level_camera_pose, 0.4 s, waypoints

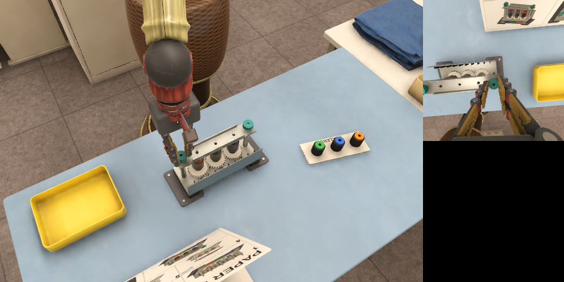R -75 669 428, 0 100 0, -89 -1 -46, 24. Base. Camera 817, 0 82 57, 100 0 0
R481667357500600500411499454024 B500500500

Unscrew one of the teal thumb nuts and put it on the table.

R481667357500600500442500419018
